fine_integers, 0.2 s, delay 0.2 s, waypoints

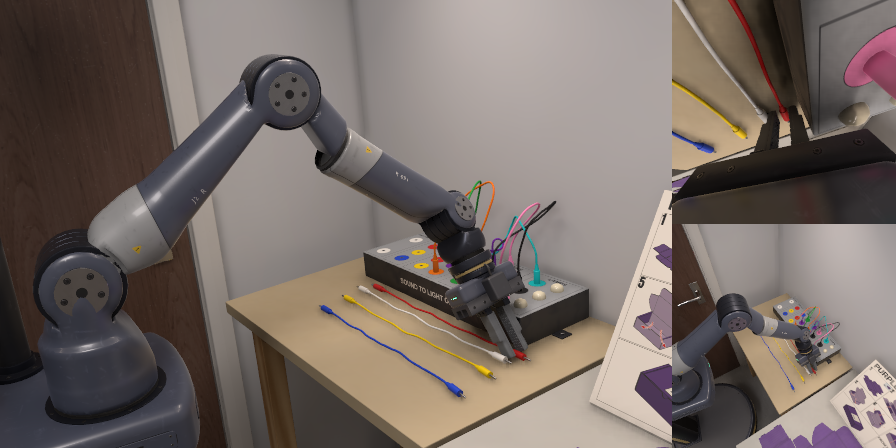R 647 -132 17, 17 -47 -86, 98 15 11, 17. Base. Camera 61 -956 554, 34 89 -30, 91 -39 -11
64676,-13214,1672,17592,19919,-3471,1657,0,0,0

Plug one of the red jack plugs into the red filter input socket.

64676,-13214,1272,17689,19835,-3479,0,-66,38,2
